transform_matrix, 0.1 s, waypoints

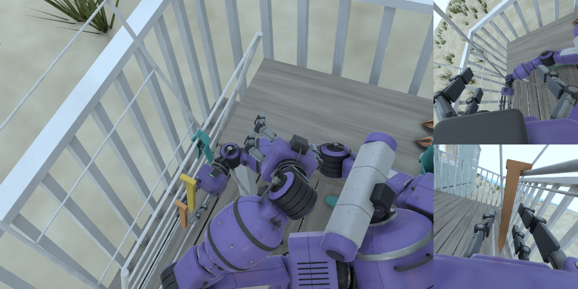R 511 452 734, -58 81 2, 81 58 12, 45. L 392 167 1151, 81 -28 -51, -52 -74 -42, 128. Camera -161 396 2054, 55 -7 -83, -33 -93 -14
right matrix: -0.088 0.808 -0.582 0.511 -0.087 0.576 0.813 0.452 0.992 0.123 0.020 0.734; gripper: 0.045
left matrix: 0.261 -0.521 0.813 0.392 -0.606 -0.744 -0.282 0.167 0.751 -0.419 -0.510 1.151; gripper: 0.128

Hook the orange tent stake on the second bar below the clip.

right matrix: -0.087 0.805 -0.587 0.524 -0.088 0.581 0.809 0.427 0.992 0.122 0.020 0.734
left matrix: 0.273 -0.521 0.809 0.392 -0.604 -0.747 -0.277 0.167 0.749 -0.413 -0.519 1.151
